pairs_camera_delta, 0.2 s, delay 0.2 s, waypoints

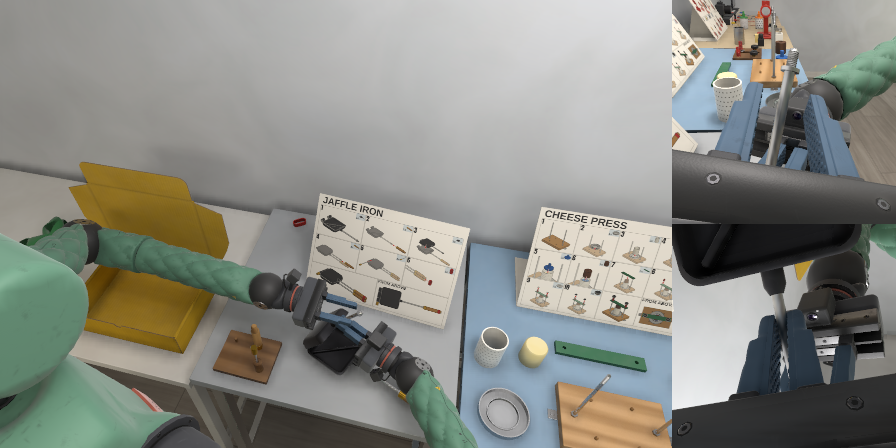R 16 241 1119, -79 -53 31, -61 58 -55, 8. L 31 206 1059, 95 22 -24, -31 80 -51, 32. Base. Camera 1136, -1 -70 -72

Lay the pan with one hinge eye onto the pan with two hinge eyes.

R: position x=-1 y=-1 z=-1 rotation rx=+0.2 ry=+0.0 rz=+0.0 grip=-8 | L: position x=+12 y=+3 z=-3 rotation rx=-0.1 ry=-0.2 rz=+0.0 | base forward=+1 left=+0 turn_left=+0.0
